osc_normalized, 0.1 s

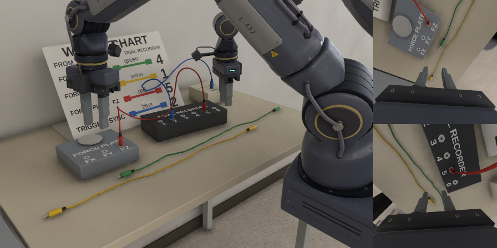R 517 -11 104, -1 -3 -100, 90 -44 0, 34. L 494 432 166, -1 5 -100, -93 -36 0, 34. Base. Camera -212 768 488, 70 -59 -40, -65 -76 -1

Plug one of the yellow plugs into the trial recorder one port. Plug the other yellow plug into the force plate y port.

[-0.031, -0.006, 0.006, -0.086, 0.034, 0.059, 0.38, -0.032, 0.054, 0.006, 0.100, 0.037, -0.040, 0.37, 0.000, 0.000, 0.000]
